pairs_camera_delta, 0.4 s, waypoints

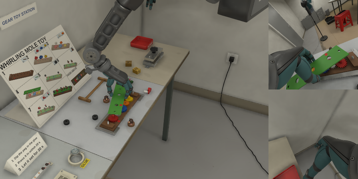R 88 -503 1798, -21 91 36, -14 -39 91, 72, tips 15 -12 123, 16 105 124, 6 44 75, -10 40 66. L -67 22 1297, 1 80 60, -99 -8 12, 49, tips 16 -14 124, 23 -78 126, 6 -78 125, -10 -43 55. Base. Camera 862, 1 -80 -59

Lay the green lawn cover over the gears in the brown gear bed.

R: position x=+0 y=+0 z=+0 grip=-1 thumb thumb_x=+0 thumb_y=+0 thumb_z=+0 index index_x=+0 index_y=+0 index_z=+0 middle middle_x=+0 middle_y=+0 middle_z=+0 ring ring_x=+0 ring_y=+0 ring_z=+0 | L: position x=+8 y=+22 z=-15 rotation rx=-0.9 ry=+11.9 rz=+8.7 grip=-15 thumb thumb_x=+1 thumb_y=-18 thumb_z=-3 index index_x=-1 index_y=+9 index_z=-1 middle middle_x=+0 middle_y=+9 middle_z=-2 ring ring_x=+0 ring_y=+0 ring_z=+0 | base forward=+0 left=+0 turn_left=+0.0
